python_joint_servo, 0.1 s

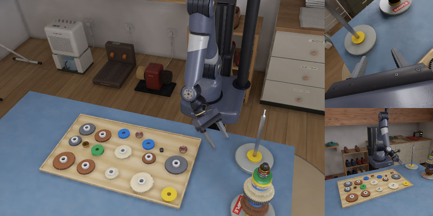R joints 2 24 131 89 39 37, 373 131 81, 35 62 -70, 88 -48 0, 66. Torso joints 468. Base. Camera 1192 248 1017, -67 -29 -68, -34 94 -6
arm.servo_j([0.034, 0.414, 2.284, 1.560, 0.687, 0.642])
arm.gripper.move(0.066)
torso.move(0.468)
base.move(0.000, 0.000, 0.000)

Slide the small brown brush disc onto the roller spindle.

arm.servo_j([0.250, 0.472, 2.180, 1.329, 0.783, 0.699])
